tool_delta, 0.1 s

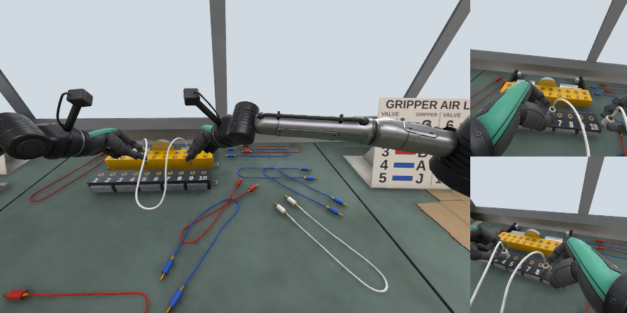R -124 272 387, -64 77 -4, -5 0 100, 2, tips 16 34 124, 16 59 125, 7 45 63, -11 43 56, -22 42 51. L -259 272 388, 59 76 26, 40 0 -92, 2, tips 15 -35 124, 15 -60 127, 7 -44 64, -10 -42 57, -22 -42 52. Base. Camera 426, 1 58 81, 100 -1 0

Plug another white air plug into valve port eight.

R497533501500502500498t501514495i502486495m500499501r500500500l501500501 L512456513518504480498t502485495i503515495m500499499r500500500l500500499 B500500500
